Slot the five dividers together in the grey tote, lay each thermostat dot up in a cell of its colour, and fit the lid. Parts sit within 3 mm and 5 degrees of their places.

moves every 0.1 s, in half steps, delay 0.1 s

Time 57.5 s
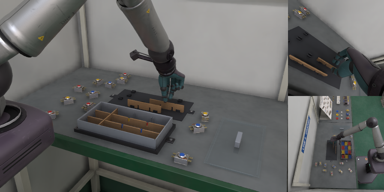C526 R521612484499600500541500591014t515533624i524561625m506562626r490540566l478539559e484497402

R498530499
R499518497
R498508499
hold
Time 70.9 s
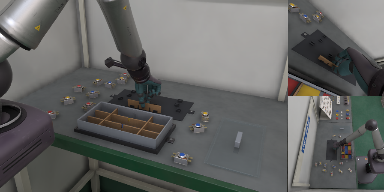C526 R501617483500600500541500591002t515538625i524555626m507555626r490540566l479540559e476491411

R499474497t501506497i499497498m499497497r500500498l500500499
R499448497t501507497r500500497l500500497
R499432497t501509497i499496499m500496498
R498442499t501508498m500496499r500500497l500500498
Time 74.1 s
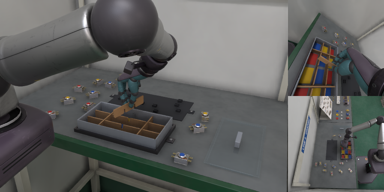C526 R489603454498600503423497563000t515538625i524553626m506553625r490543556l478542551e495521358

R487514475500460500500
R490514484500470500500
R494508492
hold
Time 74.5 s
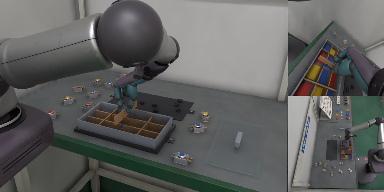C526 R487605450497600503410496544000t515538625i524553626m506553625r490543556l478542551e496525359

hold
hold
R498508499
R498516499
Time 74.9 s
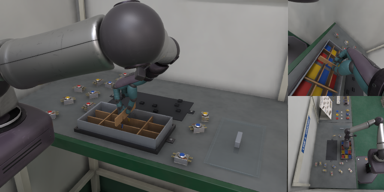C526 R487606449497600502409496541000t515538625i524553626m506553625r490543556l478542551e497525360

R498524499
R498524499
R496520501
R496516501
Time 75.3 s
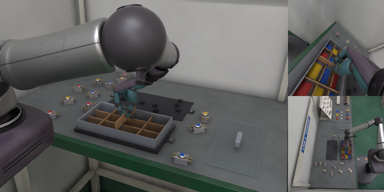C526 R487609449497600502409496541000t515538625i524553626m506553625r490543556l478542551e498527360

R496510501
R496508501
R496508501
R498510499
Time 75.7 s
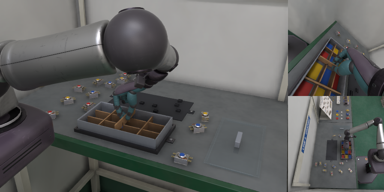C526 R486611450497600502409496541000t515538625i524553626m506553625r490543556l478542551e498528361

R498508499
hold
hold
hold
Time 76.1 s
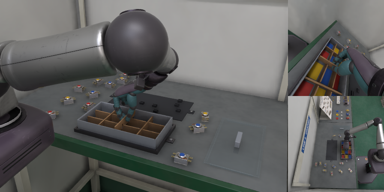C526 R486613450497600502409496541000t515538625i524553626m506553625r490543556l478542551e498529361

R498512499
R498524499
R498526499
R498520499t500508498i499496499m500497499
R498510499t500503499i500499499m500499499
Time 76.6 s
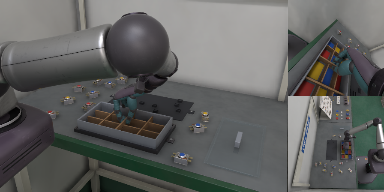C526 R486616450497600502409496541000t515538625i524553626m506553625r490543556l478542551e499531362

Rt500499500i500501500m500501500
Rt500497500i500503500m500503500
Rt500495500i500505500m500505500
R498500499t500493500i500507500m500507500r500499502l501498502
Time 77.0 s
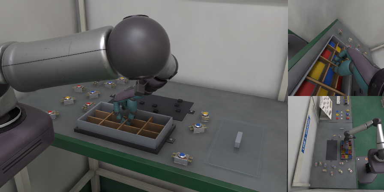C526 R486617450497600502409496541004t515536625i524555626m506556626r490543556l478542551e499531362

Rt500496500r500498506l500499503
Rt500499500r500499504l500498506
hold
Rr500500502l500500503
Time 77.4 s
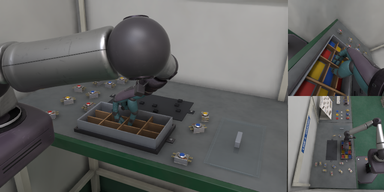C526 R486617450497600502409496541015t515531625i524561626m506562626r490541561l478540555e499531362

Rl501500502
Rr500500502
Rr500500502
Rr500500502l500500501
Rr500500502
hold
Rr500499501
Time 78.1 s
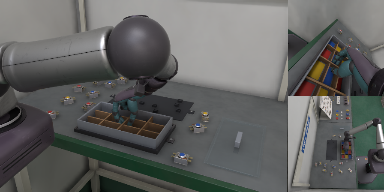C526 R486617450497600502409496541015t515532625i524562626m506562626r490541565l478539559e499531362

R498478499r500499501
R498442499
R498428499e485468487
R498444499e489478488
Re495492494
